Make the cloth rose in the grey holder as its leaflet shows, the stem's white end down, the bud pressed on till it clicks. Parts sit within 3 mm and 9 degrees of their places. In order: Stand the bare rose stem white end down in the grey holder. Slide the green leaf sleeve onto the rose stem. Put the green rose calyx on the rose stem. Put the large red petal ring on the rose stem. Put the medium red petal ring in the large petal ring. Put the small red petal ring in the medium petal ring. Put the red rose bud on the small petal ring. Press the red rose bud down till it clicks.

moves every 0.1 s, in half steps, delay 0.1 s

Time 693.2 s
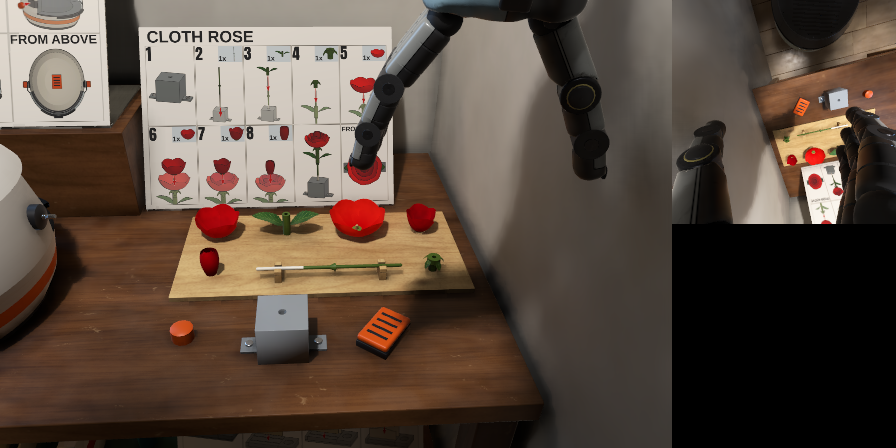C533 R530546352500600500403500522152t500408676i530590678m500590678r470590678e485412267

hold
B495500500
B483500500
B468500500
B455500501
B448500501
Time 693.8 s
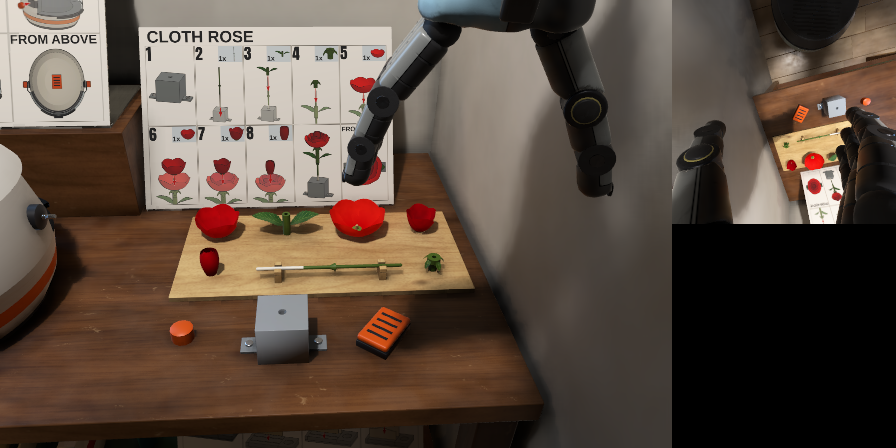C533 R528547343500600500403500522152t500408676i530590678m500590678r470590678e484412260

B447500501
B453500500
B464500500
B479500500
hold
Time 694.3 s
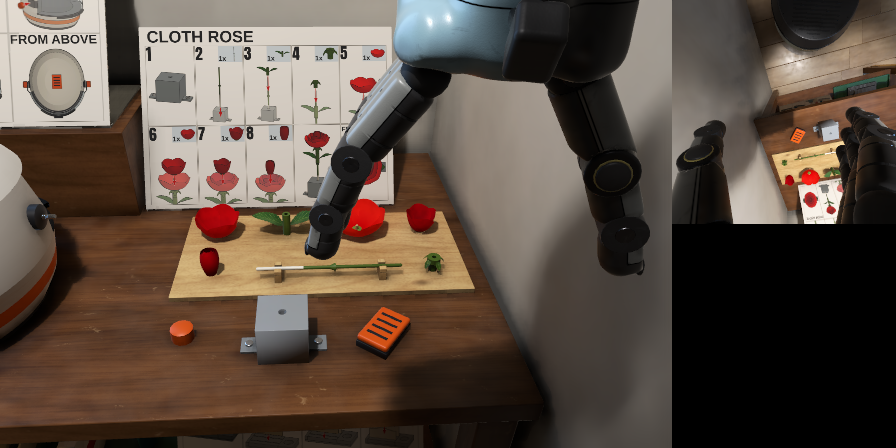C533 R522546319500600501403500522152t500408676i530590678m500590678r470590678e478412235

hold
hold
hold
R498502504500508500500t500501500i500499500m500499500r500499500
R497506512500518500500t500505500i500495500m500495500r500495500
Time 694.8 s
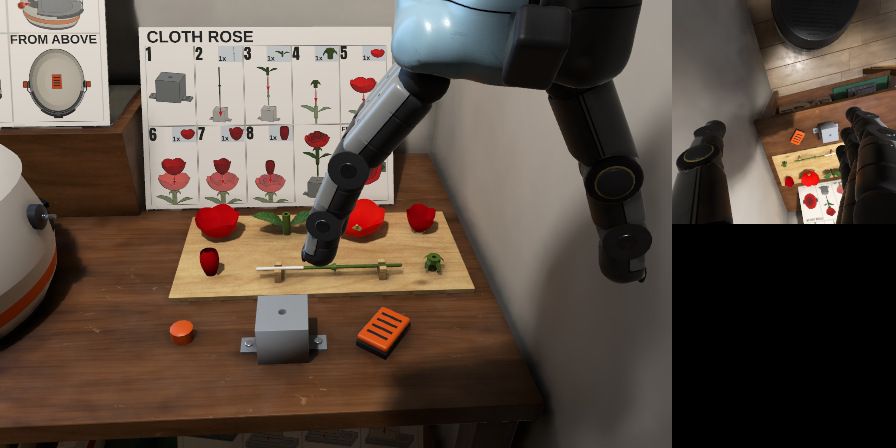C533 R522547319500600500403500525152t500408676i530590678m500590678r470590678e478412234

R495508519500530500500t500508500i500492500m500492500r500492500
R494512525500544500500t500510500i500490500m500490500r500490500
R493516533500556500500t500510499i500490499m500490499r500490499
R491518540500564500500t500509499i500490499m500490499r500490499
R489518541500568500500t500507500i500490500m500490500r500490500
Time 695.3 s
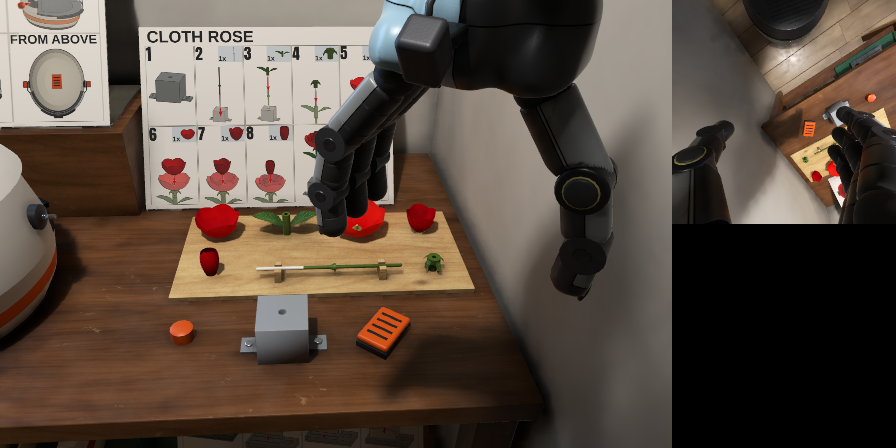C533 R521550326500600500419500558132t500421676i530576678m500576678r470576678e480414239

R489518541500570500500t500506500i500490500m500490500r500490500
R491520540500570500500t500507500i500490500m500490500r500490500
R492520542500568500500t500508499i500489500m500489500r500489500
R490520543500568500500t500508499i500489500m500489500r500489500
R490518543502568499500t500508500i500489500m500489500r500489500
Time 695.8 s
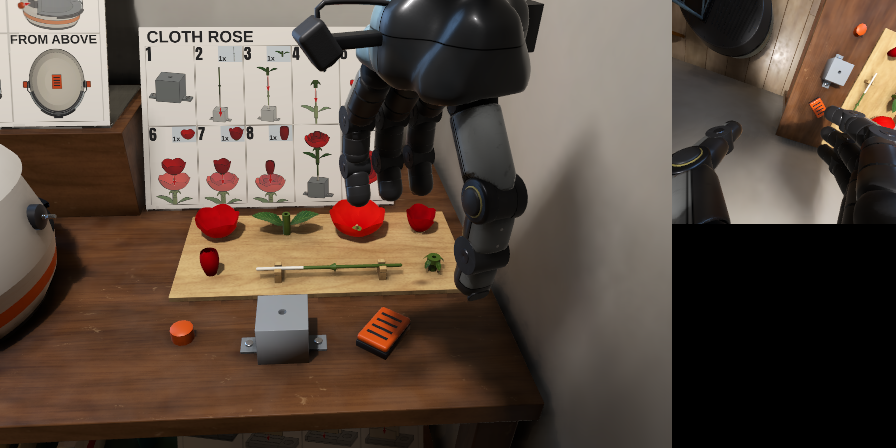C533 R518555338500600499477501597102t500433676i530558678m500558678r470558678e482419252

R489518541502570499500t500509500i500489500m500489500r500489500
R489518541500570500500t500510500i500489500m500489500r500489500
R489520541500568500500t500510500i500489500m500489500r500489500
R492520542500568500500t500510500i500488500m500488500r500488500
R491518540502570499500t500510500i500495500m500495500r500495500
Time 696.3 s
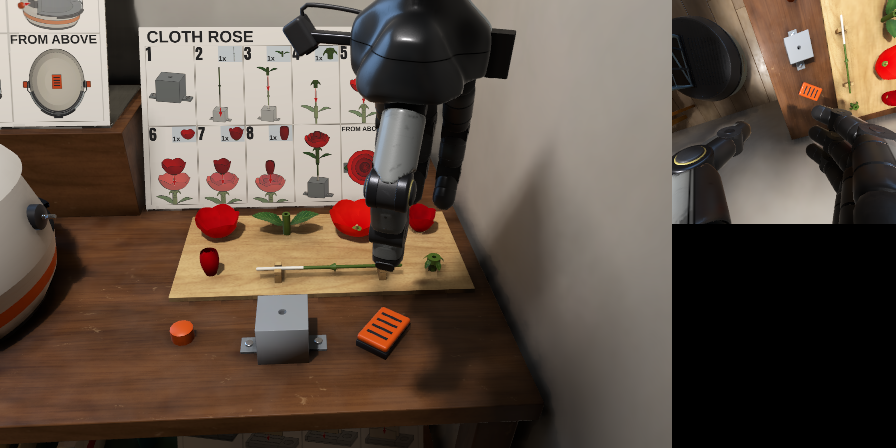C533 R515560349500600499535501594075t500444676i530543678m500543678r470543678e480422261

R490518543502570499500t500510500i500495500m500495500r500495500
R489520541500568500500t500511500
R489520541500568500500t500502500i500499500m500499500r500499500
R489520541502568499500t500506499i500495499m500495499r500495499
R489518541500570497500t500502500i500499500m500499500r500499500
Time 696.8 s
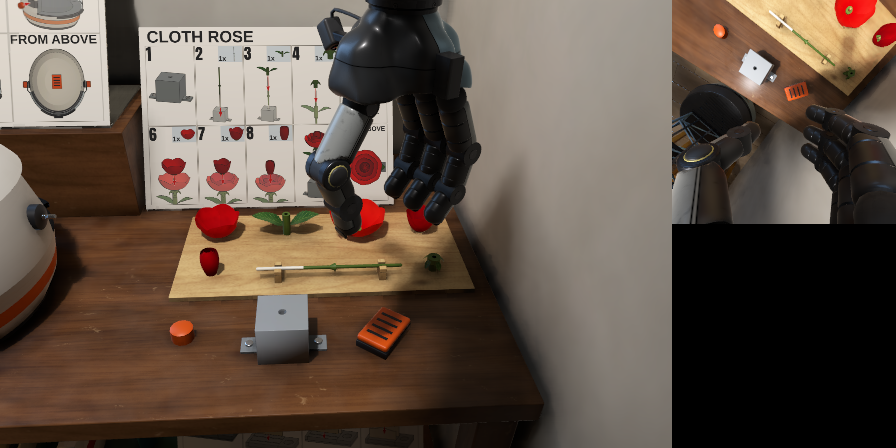C533 R513565360499600500585501553058t500455676i530537678m500537678r470537678e477427273

R490518543500570500500t500505500
R492520542500568500500t500503500i500500501m500500501r500500501e485524540
R492520542502568499500t500509498i500496499m500496499r500496499e484524538
R489520541502570499500t500502500i500501500m500501500r500501500
R489518541500570500500
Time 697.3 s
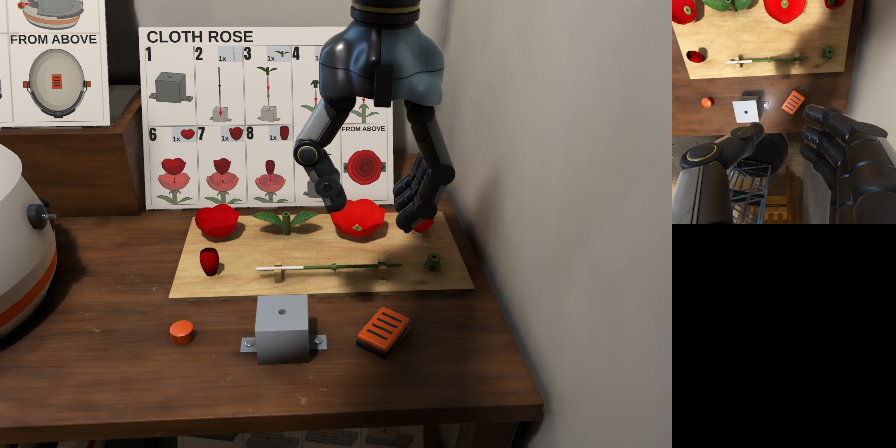C533 R510571371500600500600500491047t500463675i530533678m500533678r470533678e472434284

R489518541500568500500
R491520540500568500500
R489520541500570497500
R490520543500570497500
R490520543500568500500
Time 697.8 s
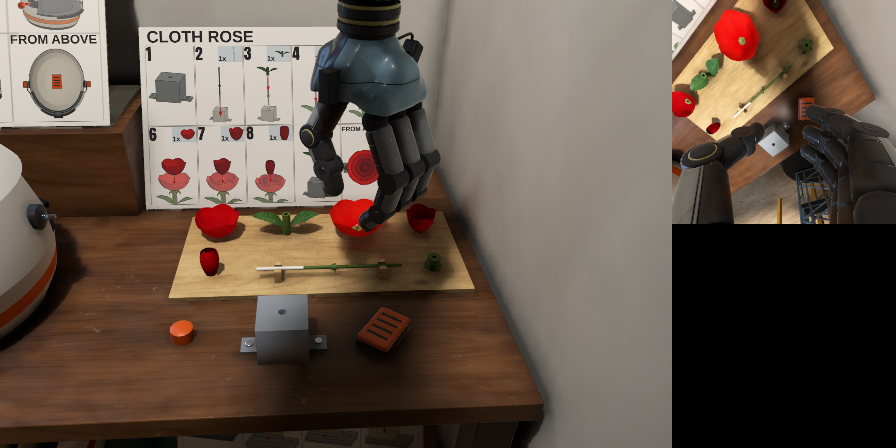C533 R508576382500600500573500432051t500462676i530536678m500536678r470536678e464441296

R492518542500568500500
R491518540500568500500
R490516536502560499500
R492514529502550499500
R496510521500536500500
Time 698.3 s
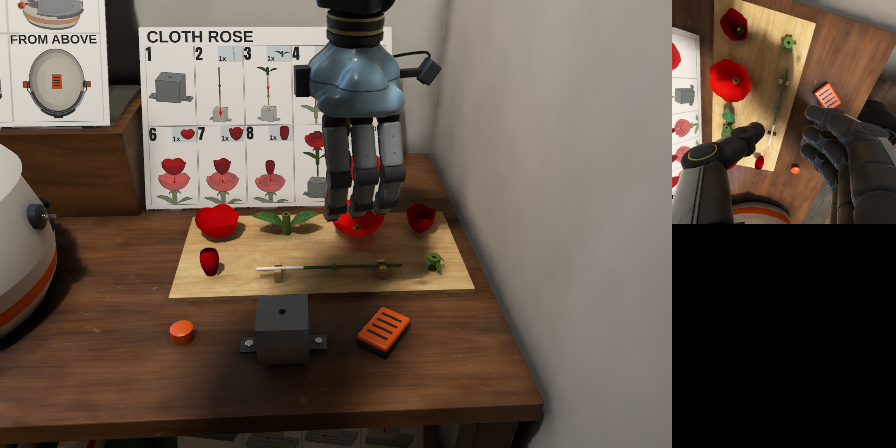C533 R505581394500600500517500401051t500462676i530536678m500536678r470536678e456452307

R495508514500522500500
R501502507502510499500
R500500500
R500500500500500500500
R500500500
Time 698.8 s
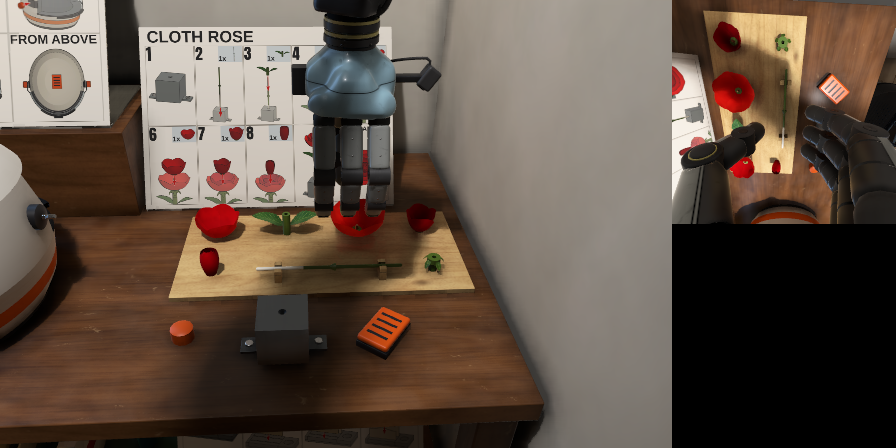C533 R505582395500600500507500400051t500462676i530536678m500536678r470536678e454454309

hold
hold
hold
R500518500t500501500i500498500m500498500r500498500
R500536500t500505500i500495500m500495500r500495500
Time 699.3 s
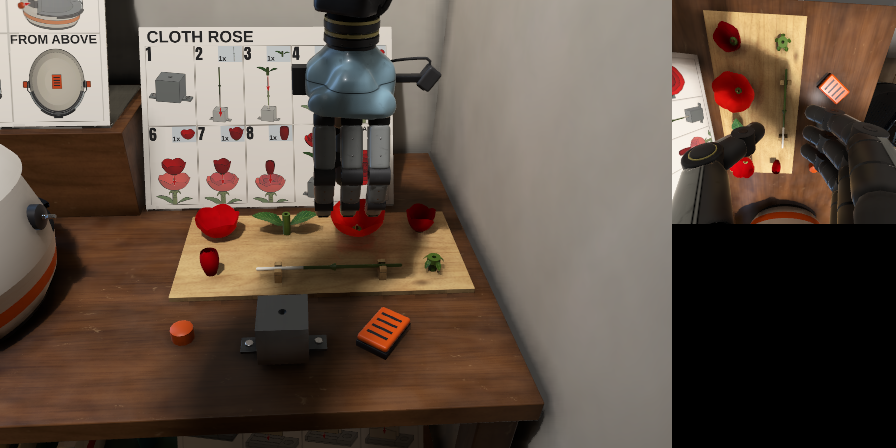C533 R505582396500600500507500400051t500462676i530536678m500536678r470536678e454454309

R502556499t500508500i500491500m500491500r500491500
R502566499t500511500i500490500m500490500r500490500
R502572499t500512500i500489500m500489500r500489500
R502572499t500505500i500499500m500499500r500499500
R502564499t500506498i500496499m500496499r500496499
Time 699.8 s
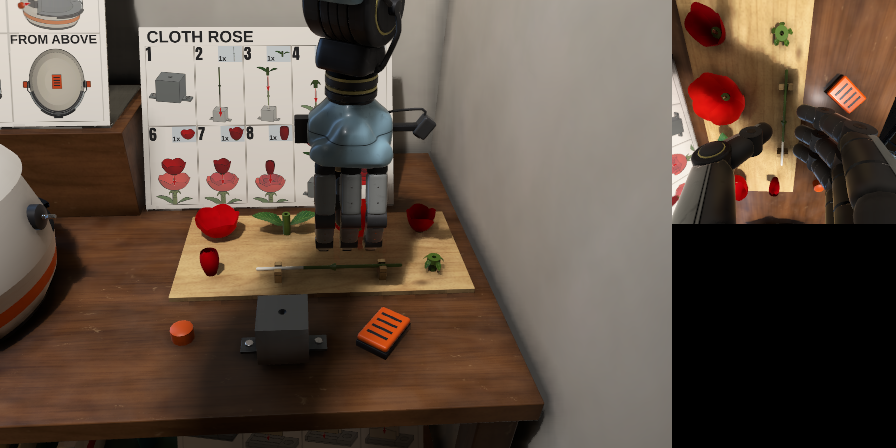C533 R505601395500600500507500400026t500474676i530523678m500523678r470523678e456463315

R499556498t500501500i500498500m500498500r500498500e512526516
R497544500t500504500i500495500m500495500r500495500
R500530500t500503501
R502514499t500502500i500498500m500498500r500498500
Rt500511496i500494498m500494498r500494498
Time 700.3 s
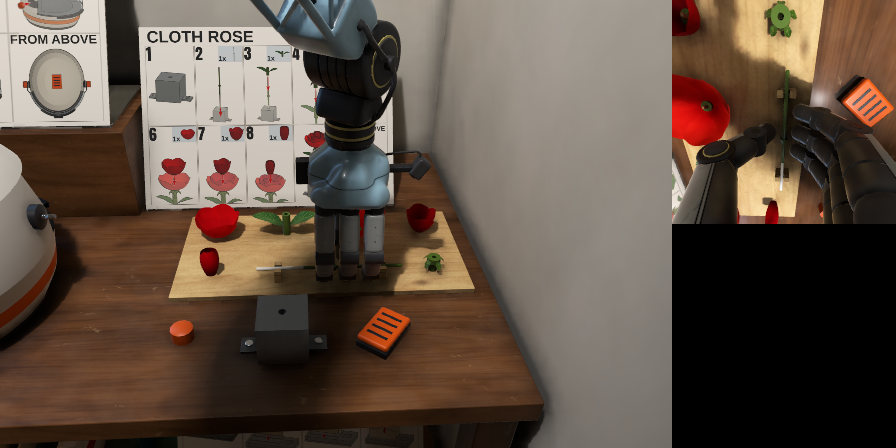C533 R505611395500600500507500400018t500478676i530520678m500520678r470520678e458469318

Rt500500501i500500501m500500501r500500501
Rt500505498i500497499m500497499r500497499
Rt500497502i500501501m500501501r500501501
Ri500501500m500501500r500501500
hold
R498498501
R497498502t500499500
hold
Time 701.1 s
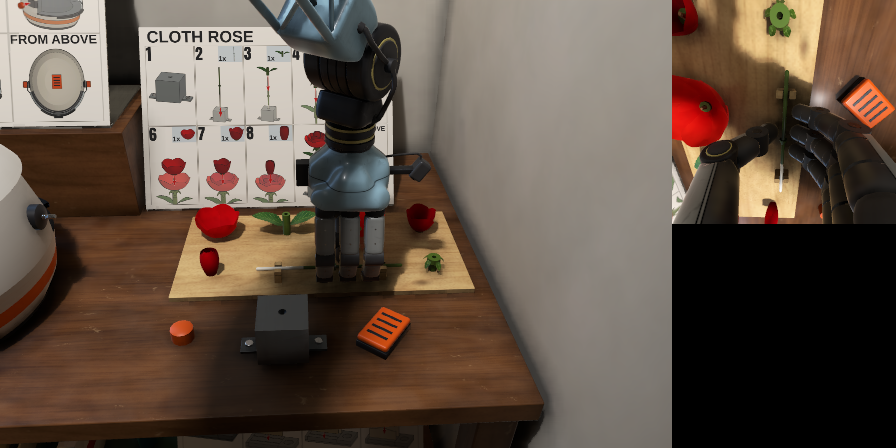C533 R505611395500600500507500400015t500480676i530518678m500518678r470518678e458468318

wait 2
Rt500503500i500497500m500497500r500497500
Rt500505500i500496500m500496500r500496500
Ri500496500m500496500r500496500
Rt500505500i500495500m500495500r500495500
Rt500505500i500495500m500495500r500495500
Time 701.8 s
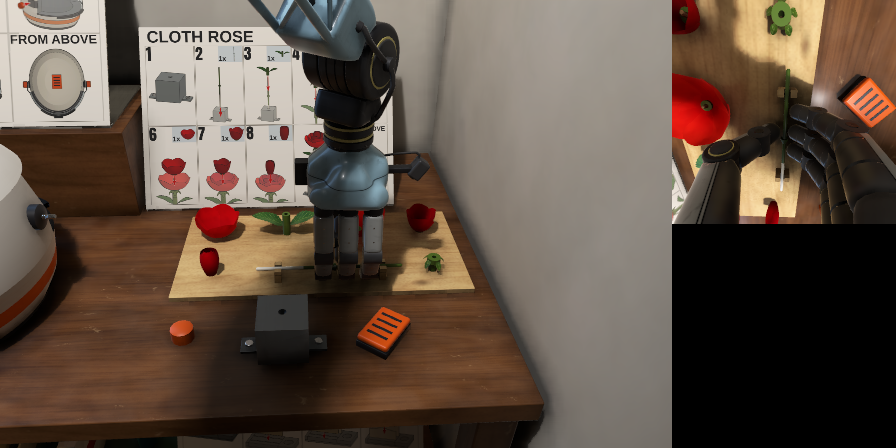C533 R504611395500600500507500400009t500483676i530515678m500515678r470515678e458468318

Rt500505500i500495500m500495500r500495500
Rt500505500i500495500m500495500r500495500
Rt500503498i500499499m500499499r500499499
Rt500508496i500497498m500496498r500496498
Rt500513494i500494497m500494497r500494497
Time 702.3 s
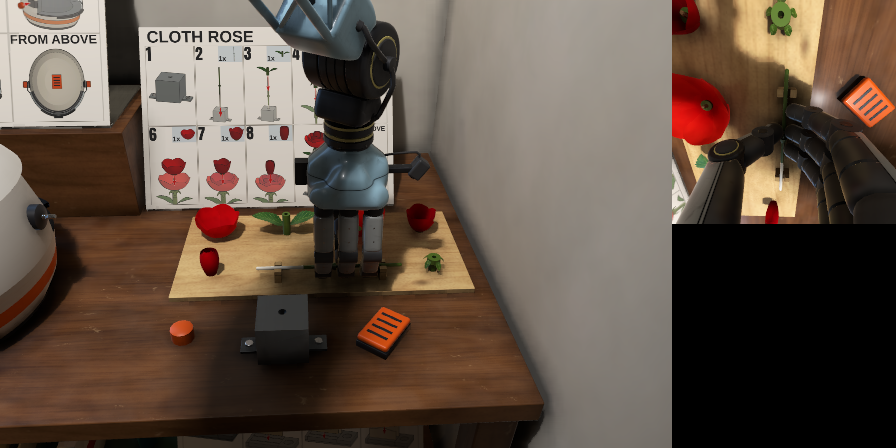C533 R504611395500600500507500400001t500487676i530511678m500511678r470511678e458468318

R500490500t500513494i500493497m500493497r500493497
R500474500t500513494i500492497m500492497r500492497
R496452495506494495500
R493432488516484488500
R490422480528474481500
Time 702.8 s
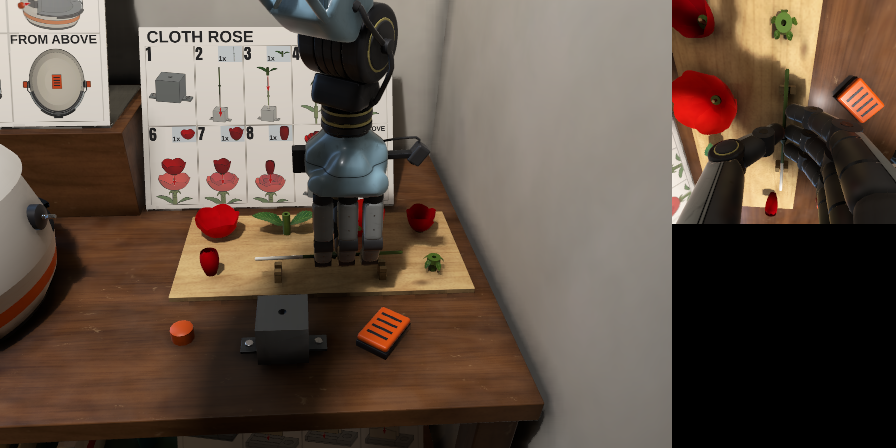C533 R504604395502600504510503401000t500488675i530511678m500511678r470511678e456464316

R486428475534468476500
R486438473536464472500
R486446473538464470500
R488452471537466473500
R489462473533470477500
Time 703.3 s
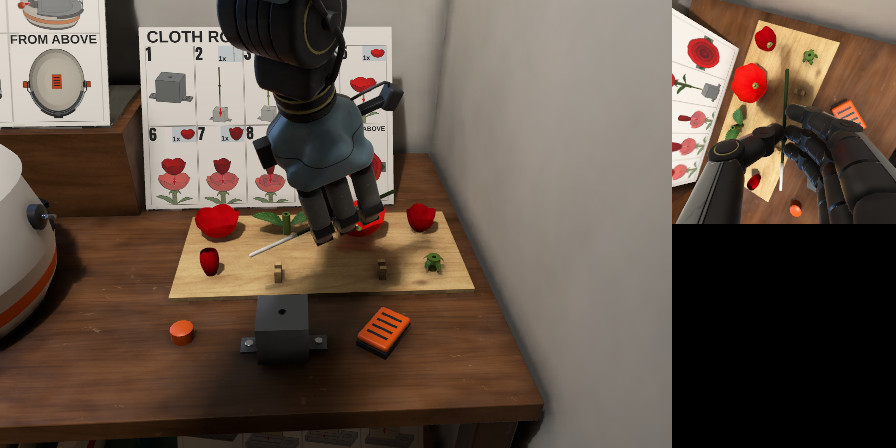C533 R501585389519589542546530417000t500488675i530511678m500511678r470511678e455436291

R490468475528472478500
R489474476528472478500e556472451
R487476474533470477500e553482461
R484480470537466476500e555492472
R484482467539464475500
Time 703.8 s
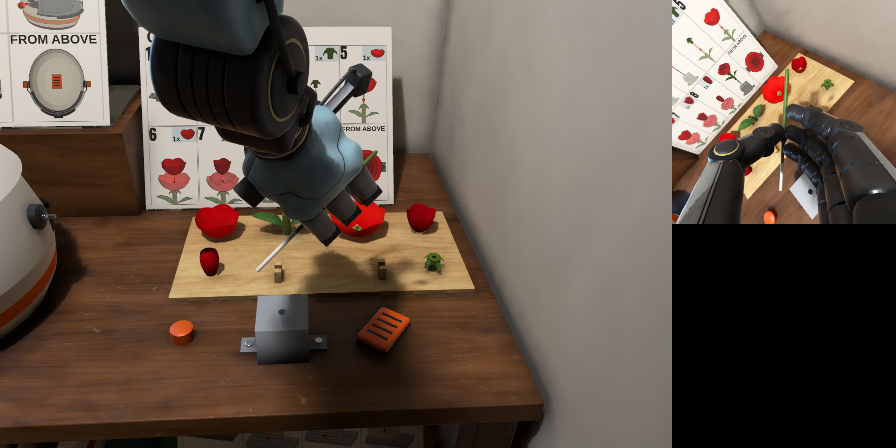C533 R498578383522570568571536440000t500488675i530511678m500511678r470511678e466429280

R483484465539464475500
R484488467539464475500
R484490467537464473500
R487490467537464473500
R486488465542460472500
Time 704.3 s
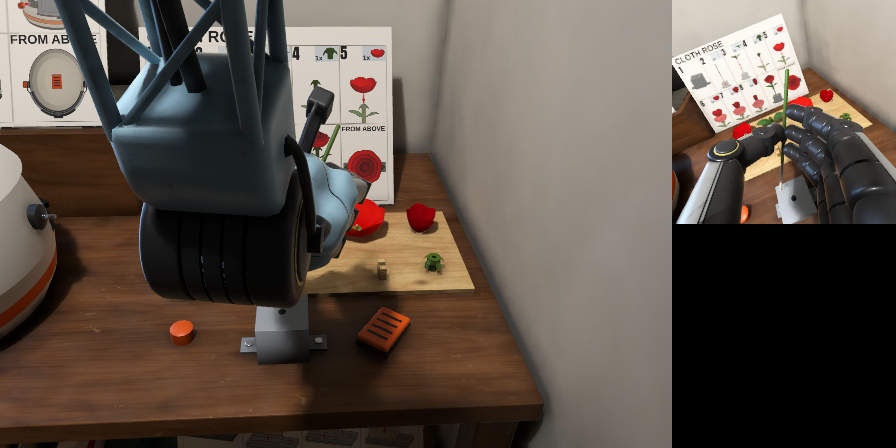C533 R492572374509539592593529479000t500488675i530511678m500511678r470511678e478433281

R487490464543458471500
R489490466542460472500e579570540
R488490469537464476500e570566531
R492494476529474482500
R495498487520482490500
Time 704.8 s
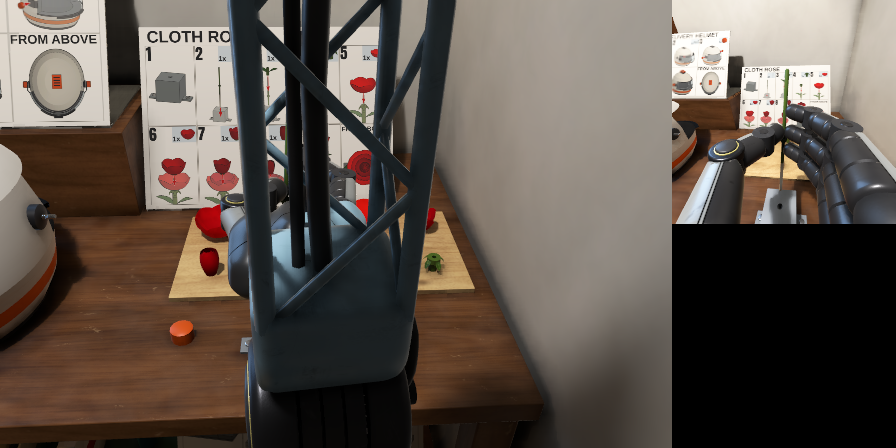C533 R487567364480504598598504520000t500488675i530511678m500511678r470511678e496449291

R499502496511490494500
hold
hold
R500500500
hold
hold
